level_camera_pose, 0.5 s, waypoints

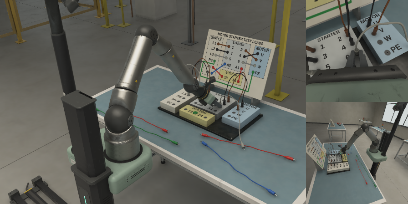R 276 978 1647, 65 71 28, 39 0 -92, 12. Base. Camera 1888, -3 49 87, 100 7 0
R569745662565571528539500408012 B500500500

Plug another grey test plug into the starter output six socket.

R569745661564571528539500408027
